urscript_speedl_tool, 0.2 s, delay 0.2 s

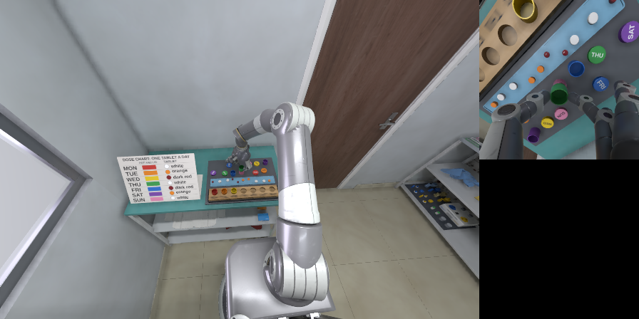R 13 829 656, 0 100 1, -75 -1 66, 31, tips 0 -28 176, 30 106 171, 0 26 178, -30 97 175. Base. Camera 921, 0 76 65, 100 0 0

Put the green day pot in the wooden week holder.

speedl(in_tool([0.148, -0.156, 0.000, 0.00, 0.00, 0.00]), a=5)
rq_move(228)
set_thumb([0.000, 0.000, 0.000])
set_index([0.000, -0.023, 0.012])
set_middle([0.000, 0.000, 0.000])
set_ring([0.000, 0.000, 0.000])
set_base([0.000, 0.000, 0.00])
